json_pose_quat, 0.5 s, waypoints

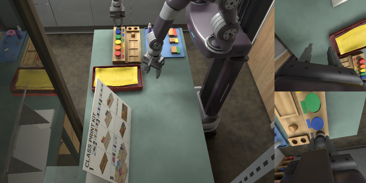R 533 -301 78, 1 0 -100, 100 -6 1, 36. L 379 221 170, -1 0 -100, 78 -63 -1, 50. Base. Camera 539 1010 1120, -6 -58 -81, -99 10 0
{"right": {"position": [0.533, -0.301, 0.078], "rotation": [0.002, 0.730, 0.684, 0.002], "gripper": 0.036}, "left": {"position": [0.379, 0.221, 0.170], "rotation": [0.003, -0.903, -0.429, 0.004], "gripper": 0.050}, "base": [0.000, 0.000, 0.000]}

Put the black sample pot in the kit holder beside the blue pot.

{"right": {"position": [0.533, -0.301, 0.066], "rotation": [0.001, 0.729, 0.684, 0.004], "gripper": 0.033}, "left": {"position": [0.379, 0.222, 0.170], "rotation": [0.003, -0.905, -0.425, 0.003]}, "base": [0.000, -0.001, 0.001]}
